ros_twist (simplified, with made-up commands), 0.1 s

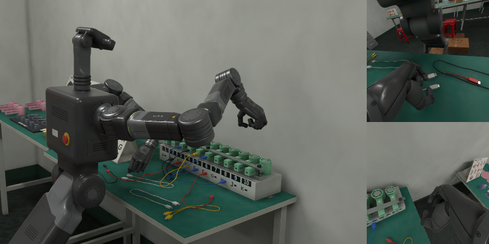R 472 -427 323, 14 26 -96, 65 -76 -11, 11, tips 18 28 107, 18 65 108, 7 44 74, -10 40 66, -21 40 60. L 302 134 26, -23 33 -91, 81 58 0, 10, tips 17 -29 106, 18 -65 108, 6 -43 74, -10 -41 66, -22 -39 60. Base. Camera -779 -1593 776, 60 76 -25, 78 -62 1

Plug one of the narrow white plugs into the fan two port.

right_twist: {linear: {x: -0.001, y: 0.004, z: 0.002}, angular: {x: 0.00, y: 0.00, z: 0.00}}
right_gripper: {position: 0.011}
right_thumb: {thumb_x: 0.000, thumb_y: 0.000, thumb_z: 0.000}
right_index: {index_x: 0.000, index_y: 0.000, index_z: 0.000}
right_middle: {middle_x: 0.000, middle_y: 0.000, middle_z: 0.000}
right_ring: {ring_x: 0.000, ring_y: 0.000, ring_z: 0.000}
right_little: {little_x: 0.000, little_y: 0.000, little_z: 0.000}
left_twist: {linear: {x: -0.004, y: 0.012, z: -0.080}, angular: {x: -0.04, y: 0.00, z: 0.59}}
left_gripper: {position: 0.010}
left_thumb: {thumb_x: 0.000, thumb_y: 0.000, thumb_z: 0.000}
left_index: {index_x: 0.000, index_y: 0.000, index_z: 0.000}
left_middle: {middle_x: 0.000, middle_y: 0.000, middle_z: 0.000}
left_ring: {ring_x: 0.000, ring_y: 0.000, ring_z: 0.000}
left_little: {little_x: 0.000, little_y: 0.000, little_z: 0.000}
cmd_vel: {linear: {x: 0.000, y: 0.000}, angular: {z: 0.00}}
